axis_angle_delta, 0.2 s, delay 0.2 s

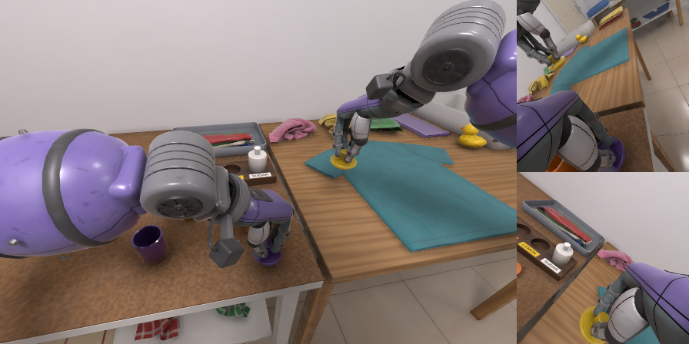R 539 -262 152, 3 0 -100, 100 4 3, 8, tips 15 33 125, 22 56 125, 4 56 125, -12 51 122. L 426 -81 49, 1 -2 -100, -42 91 -3, 7, tips 16 -33 125, 21 -54 125, 3 -57 126, -13 -50 122. Base. Head -11 35. Camera 213 -17 367, 80 -16 -58, -20 -98 0

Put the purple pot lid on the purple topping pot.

right position: 0.0 0.0 0.0; gripper: 0.0; thumb: 0.2 1.1 -0.3; index: -0.1 -0.9 -0.3; middle: 0.0 -0.3 -0.1; ring: 0.0 0.0 0.0
left position: 0.4 1.9 4.3; rotation: 0.01 -0.01 1.00 1.4; gripper: 0.0; thumb: 0.0 -1.0 -0.3; index: -0.1 0.4 -0.1; middle: 0.1 0.5 -0.3; ring: 0.0 0.1 0.0
base: 0.0 0.0 0.0
